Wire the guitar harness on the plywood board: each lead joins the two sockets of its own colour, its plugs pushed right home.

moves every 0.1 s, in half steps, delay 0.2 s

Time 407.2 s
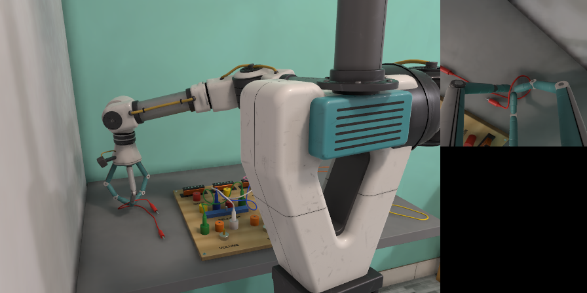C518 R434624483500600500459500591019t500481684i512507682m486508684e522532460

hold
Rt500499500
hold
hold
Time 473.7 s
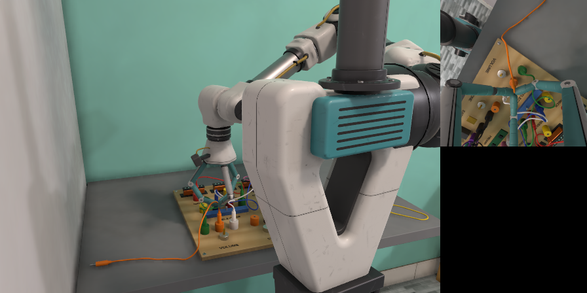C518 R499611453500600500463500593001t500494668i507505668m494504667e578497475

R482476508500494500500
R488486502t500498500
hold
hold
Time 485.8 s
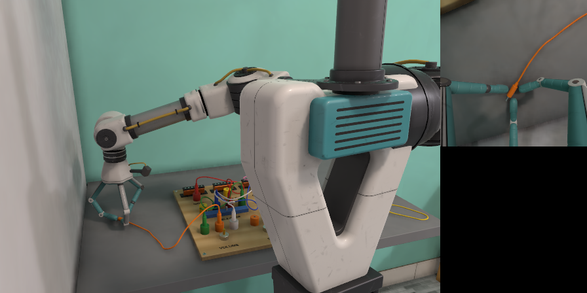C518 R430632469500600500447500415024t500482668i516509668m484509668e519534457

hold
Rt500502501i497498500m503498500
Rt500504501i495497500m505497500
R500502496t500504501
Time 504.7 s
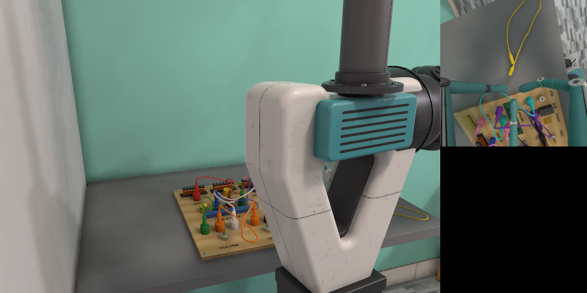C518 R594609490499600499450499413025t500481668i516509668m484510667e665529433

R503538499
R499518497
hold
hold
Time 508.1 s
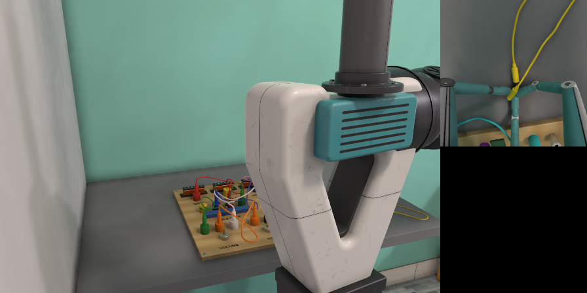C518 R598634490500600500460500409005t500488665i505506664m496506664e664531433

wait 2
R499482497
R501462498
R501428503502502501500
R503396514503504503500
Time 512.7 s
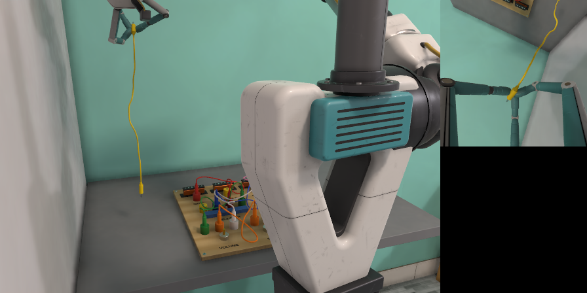C518 R447503477487558581401500484005t500488665i505506664m496506664e545461443

R536614502460524497500
R550582505447532498500
R559554504437536501500
R562538506435538502500
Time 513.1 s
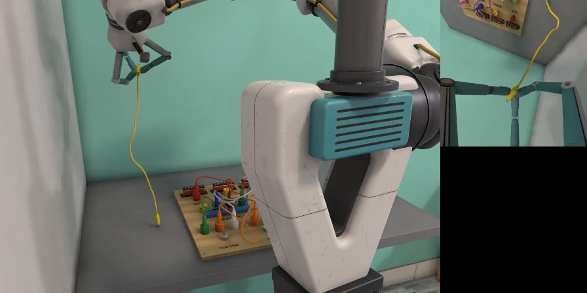C518 R450530476495570572400500494005t500488665i505506664m496506664e541469449

R564528506433538505500
R564524506433540510500
R562520506434540514500e567540553
R562520506435540517500
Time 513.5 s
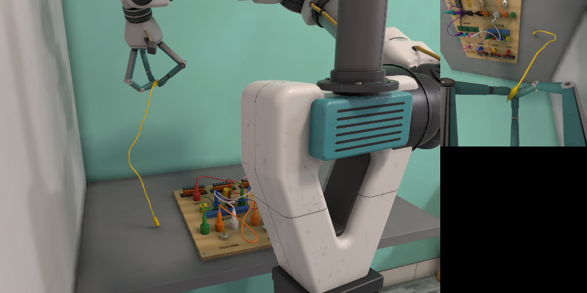C518 R461538476506591540401499516005t500488665i505506664m496506664e546476457

R561520505435540521500
R561524505438540525500
R558528506441542530500
R554534505442542531500
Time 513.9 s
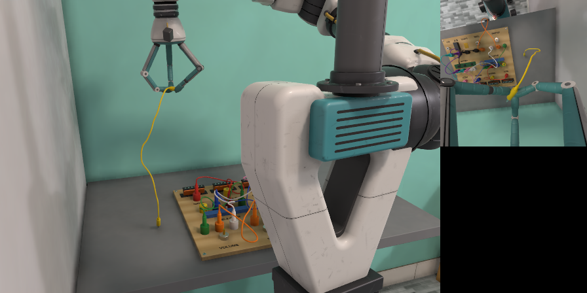C518 R470543475502600507407499537005t500488665i505506664m496506664e560483466

R545548501445542534500
R534564501449540536500
R520588499455538536500
R508608497462534534500
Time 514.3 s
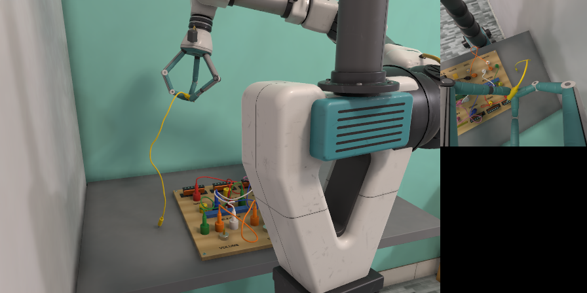C518 R478548474481595475419499559005t500488665i505506664m496506664e580496475

R500626496470532531500
R496636494475528529500
R498644495479526526500e572602492
R498650495482522523500e558596489
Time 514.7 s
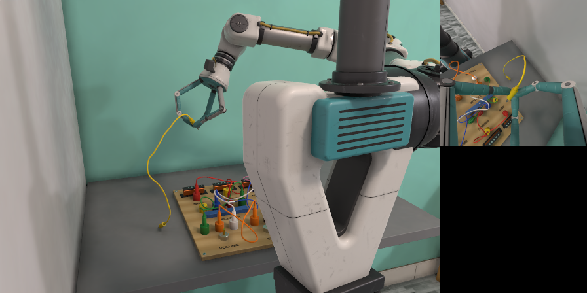C518 R479567473454579460435500576005t500488665i505506664m496506664e599514478

R499656497488516519500e537592489
R499660497493512512500e519590490
R499652497e503580493
R500636496e496566494
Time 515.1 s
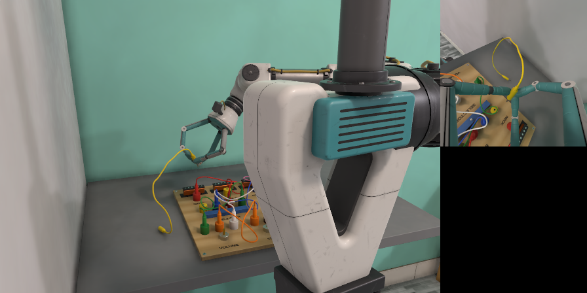C518 R477592473440568459444500583005t500488665i505506664m496506664e608530477

R498600495e491548496
R500568496e493532497
R499534497e496518499
Re501508498
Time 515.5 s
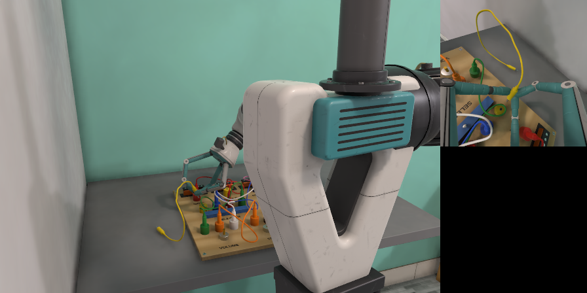C518 R477614472438567460446500584005t500488665i505506664m496506664e608542476

hold
R499498497500500500500
hold
hold
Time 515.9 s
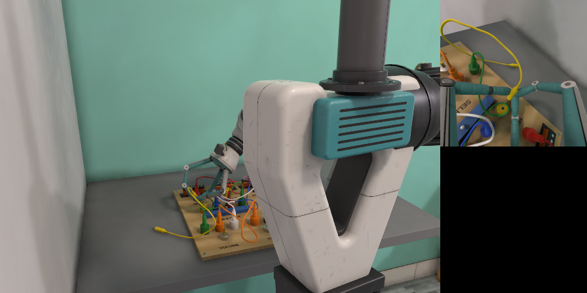C518 R477617473437567460446500584005t500488665i505506664m496506664e607544475

hold
hold
hold
hold
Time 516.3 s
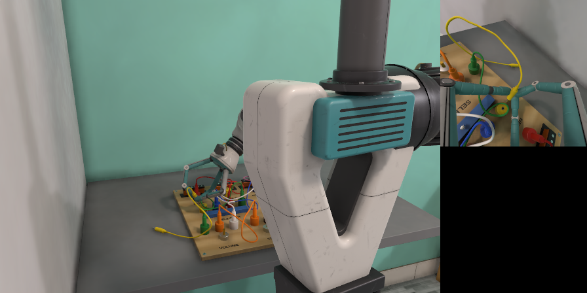C518 R477617473437567460446500584005t500488665i505506664m496506664e607544475

hold
R499492497504500495500
R499486497506500491500
R503478499506500491500
R508478501
R515482506
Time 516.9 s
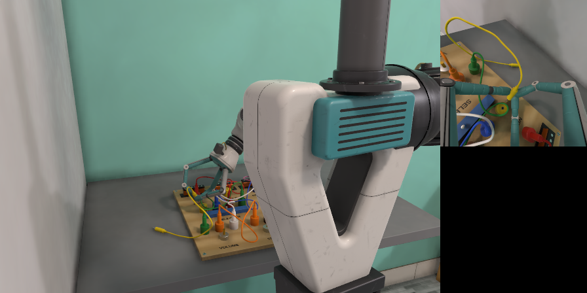C518 R477617473439569461446500584005t500488665i505506664m496506664e607543476

R520490508
R520502508
R519510506
R512518503
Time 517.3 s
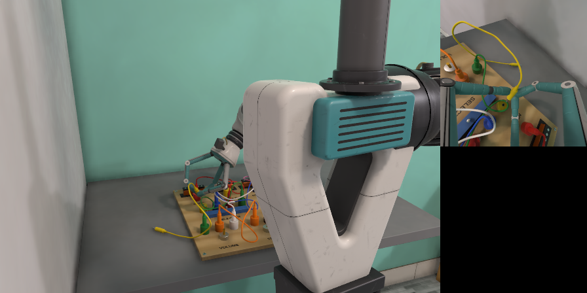C518 R479614474440570462446500584005t500488665i505506664m496506664e608541476

R504520500
R497518497
R493514495
R490510494
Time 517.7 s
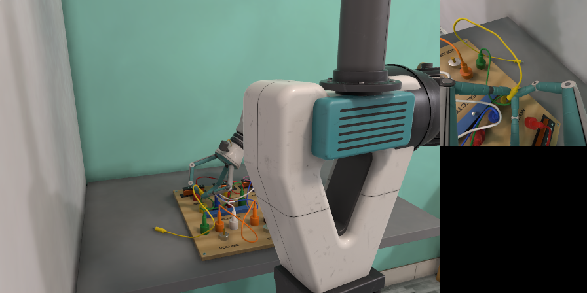C518 R482617475440570462446500584005t500488665i505506664m496506664e610542475

R486504492
R484502491e488498504
R486500492
hold
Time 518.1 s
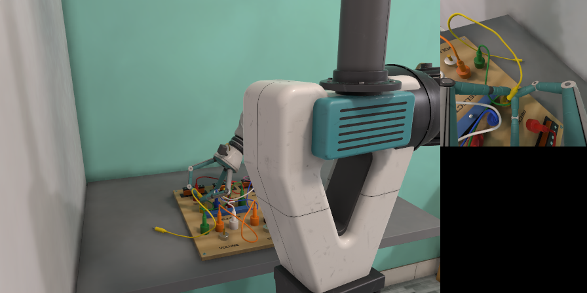C518 R481619474440570462446500584005t500488665i505506664m496506664e609544475

hold
hold
hold
R499500497
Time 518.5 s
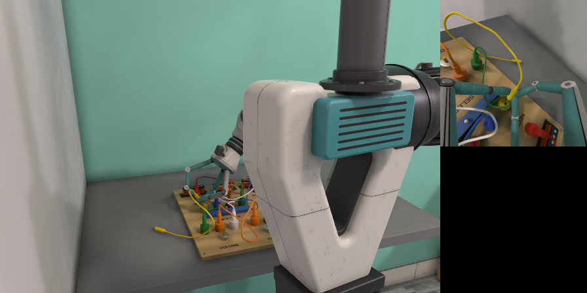C518 R479619474440570462446500584005t500488665i505506664m496506664e607543476

R501502498
R503504499
R504506500
R506508502
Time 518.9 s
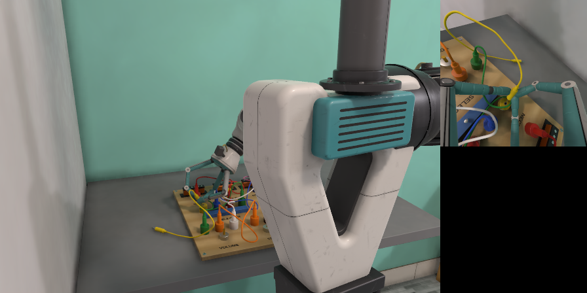C518 R479620474440570462446500584005t500488665i505506664m496506664e607543476

R507510503
R507510503
R509510504501500498500
R509508504501500496500
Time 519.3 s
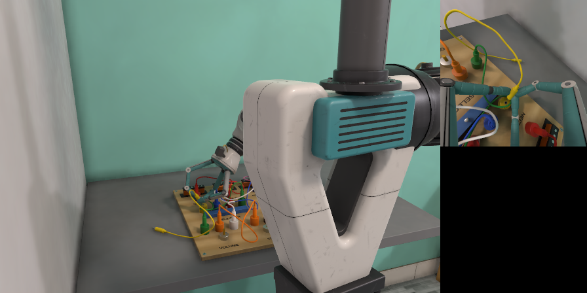C518 R479620474440571462446500584005t500488665i505505664m496506664e607543476

R511508504
R507500503501500496500
R509502504501500496500
R509502506504500495500
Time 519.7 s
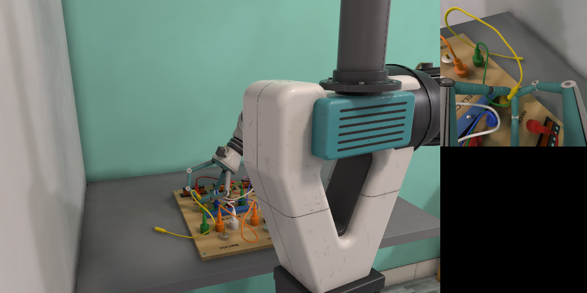C518 R480621475441572463446500584005t500488666i505505664m496506664e607543476

R509502506504500495500
R510502506504500495500
R510502506502500494500
R509504506502500494500
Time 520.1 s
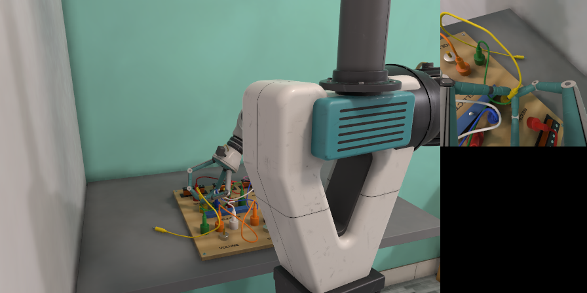C518 R482621475443574464446500584004t500488665i505505664m497506664e607542476

R507504505
hold
R506506502501500498500
R504508501
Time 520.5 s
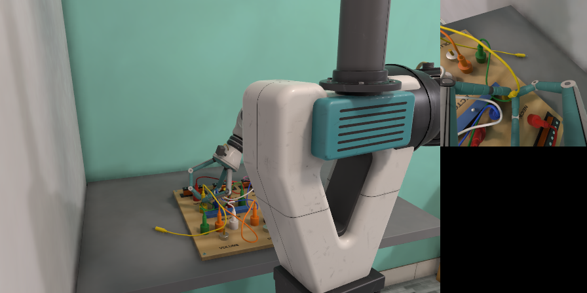C518 R483621476445576465446500584004t500489665i506504664m497506664e607541476

R504510501
R500512500i486492491m510488492
R500512500
R499510497
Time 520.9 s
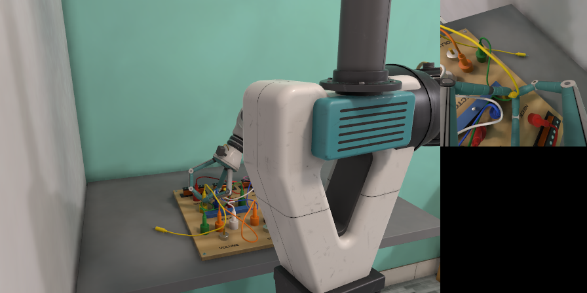C518 R483621476446576465446500584004t500489665i506504664m498506664e607541476

R499508497
hold
hold
hold
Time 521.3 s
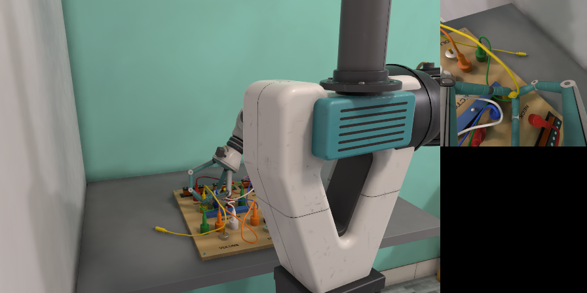C518 R483622476446577465446500584004t500489665i506504664m497506664e607541476

R503508499501500496500t500508496i492496496m506494496
R503506499504500495500t500499500i499500500m501500500
R503506499506500491500i501500500m499500500
R503502499509500489500t500499500i501501500m498500500
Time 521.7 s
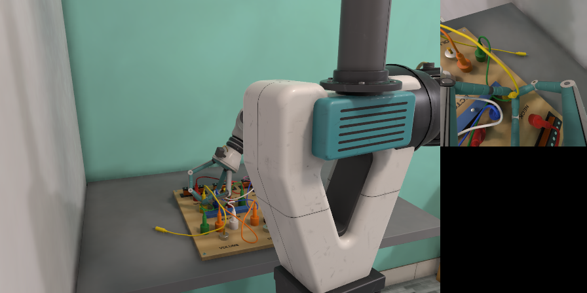C518 R483622476446577465446500584004t500489665i505504664m497506664e606541476

R501494496515500478500t500499499m498500500e472464510
R501488496522500468500
R501484496526500461500
R501484496527500459500
